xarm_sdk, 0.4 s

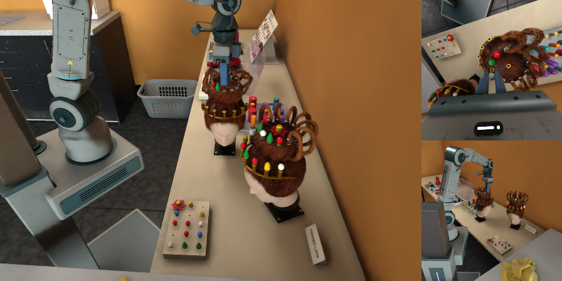R 423 -276 310, 0 0 -100, 88 47 0, 13. Base. Camera -176 -779 674, 57 55 -61, 68 -74 -2
arm.set_servo_cartesian([423.0, -276.4, 310.3, -179.8, 0.2, 118.3])
arm.set_gripper_position(98)
base.move(0.0, 0.0, 0.0)

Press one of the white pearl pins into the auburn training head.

arm.set_servo_cartesian([422.9, -276.6, 283.3, -179.8, 0.2, 118.3])
arm.set_gripper_position(1)
